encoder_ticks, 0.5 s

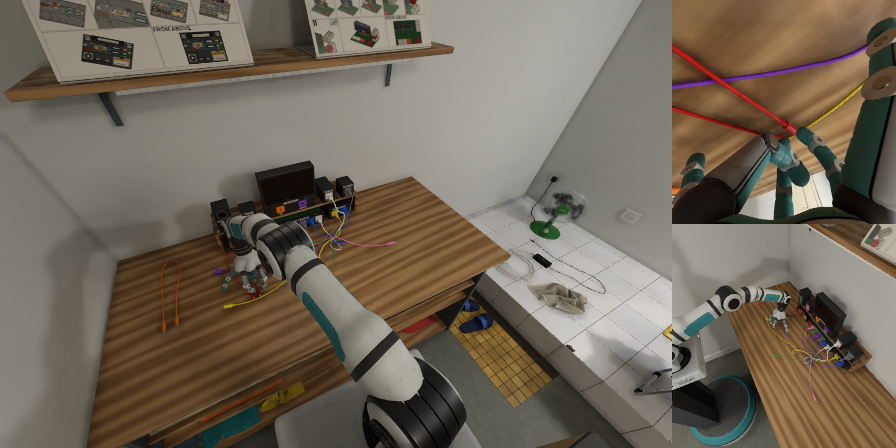R joints -17 72 51 4 75 -169, 661 199 23, -32 -2 -95, -95 -7 32, 35, tips 0 28 100, 111 -36 130, 14 20 147, -15 20 147, -110 -35 131. Torso joints 714. Base. Camera 20 155 866, 67 -30 -68, -41 -91 0
1858,2870,2626,2094,2901,122,35,0,28,100,111,-36,130,14,20,147,-15,20,147,-110,-35,131,714,0,0,2048

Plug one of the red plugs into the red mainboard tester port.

1857,2886,2616,2094,2895,123,35,0,28,99,111,-37,129,14,20,147,-14,20,147,-111,-36,129,714,0,0,2048
